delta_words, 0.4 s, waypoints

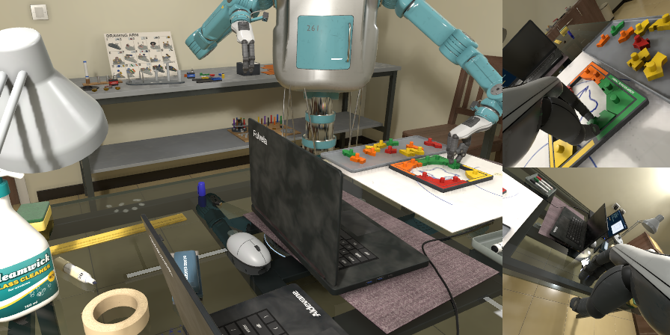R -13 179 1293, 0 100 0, 9 0 -100, 31, tips 15 24 124, 24 70 125, 6 70 125. L 615 440 1162, -7 100 2, 93 5 36, 2, tips 15 -34 124, 16 -57 126, 7 -44 71. Base. Camera 469, 0 37 93, 100 1 0

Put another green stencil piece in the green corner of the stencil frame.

R right 0 open 1t500500500i500500500m500500500 L down 2 away 2 tipaway 0 close 1t500497499i500504498m500500501 B500500500
